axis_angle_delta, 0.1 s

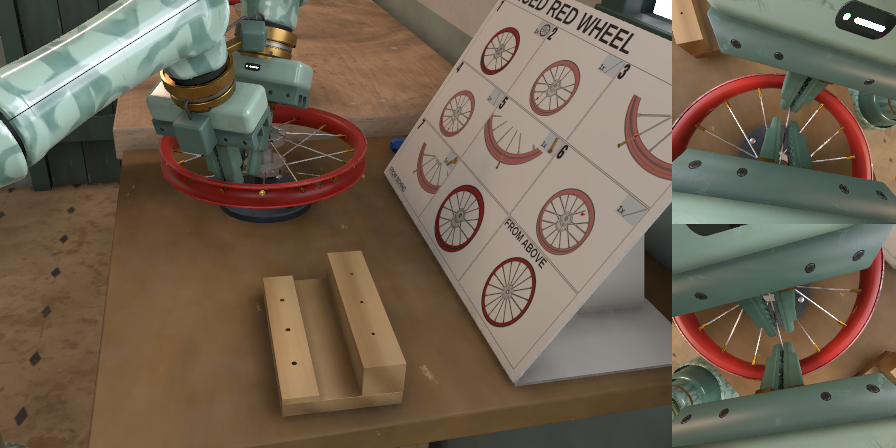R 539 131 75, 3 34 -94, 100 -8 1, 2. L 544 169 78, -5 -41 -91, -100 7 3, 10. Base. Camera 806 -490 406, -19 84 -50, 97 24 3

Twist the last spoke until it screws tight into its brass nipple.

right position: 0.1 -0.2 -0.1; rotation: -0.92 0.32 -0.21 0.2; gripper: 0.0
left position: -0.2 -0.1 0.1; rotation: 0.08 0.97 0.21 27.8
base: 0.0 0.0 0.0
